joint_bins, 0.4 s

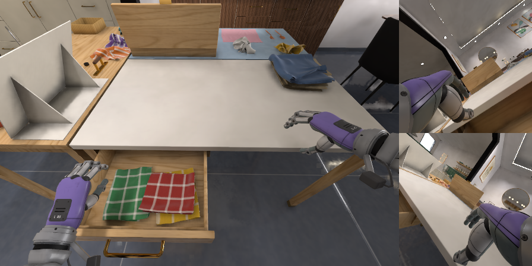R joints 103 96 -98 129 29 -12 51, 458 -284 901, 38 18 -91, 82 38 42, 67, tips 15 6 124, 21 87 125, 3 88 125, -12 88 122. L joints -21 13 15 137 45 1 -26, 363 266 852, 79 0 -62, -62 0 -79, 27, tips 15 -26 125, 21 -68 125, 4 -68 125, -12 -68 122. Torso joints 378. Base. Head 0 50. Camera 179 -1 1253, 64 0 -77, 0 -100 0

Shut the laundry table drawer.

128 127 128 127 128 127 128 178 128 128 128 128 128 128 128 128 128 128 128 128 129 128 128 127 128 127 128 72 128 128 128 128 128 128 128 128 128 128 128 128 128 84 113 129 128 128
